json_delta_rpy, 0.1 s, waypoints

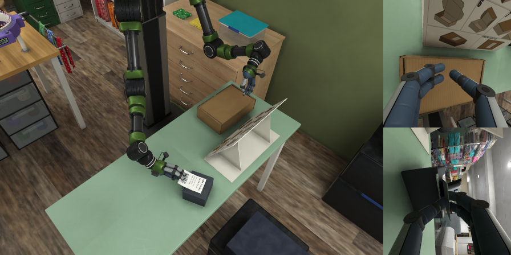R 727 -474 89, 90 42 -9, 8 3 100, 0, tips 0 -6 144, 12 6 146, -12 6 146. L 621 97 181, 23 -34 -91, -4 -94 34, 8, tips 0 13 145, 12 -12 147, -12 -12 147. Base. Camera 1198 -904 1204, -45 46 -77, 70 72 2

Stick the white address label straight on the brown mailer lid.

{"right": {"position": {"x": 1.5, "y": 0.2, "z": 5.6}, "rotation": {"roll": -1.1, "pitch": 2.1, "yaw": 0.0}, "thumb": {"thumb_x": 0.0, "thumb_y": 15.2, "thumb_z": -7.9}, "index": {"index_x": 0.0, "index_y": -13.8, "index_z": -6.8}, "middle": {"middle_x": 0.0, "middle_y": -14.9, "middle_z": -7.0}}, "left": {"position": {"x": 0.2, "y": 0.0, "z": 0.1}, "rotation": {"roll": -0.1, "pitch": 0.1, "yaw": 0.0}, "grip": 0.07, "thumb": {"thumb_x": 0.0, "thumb_y": 0.4, "thumb_z": -0.1}, "index": {"index_x": 0.0, "index_y": 0.1, "index_z": 0.0}, "middle": {"middle_x": 0.0, "middle_y": 0.0, "middle_z": 0.2}}, "base": {"forward": 0.0, "left": -0.2, "turn_left": 0.0}}
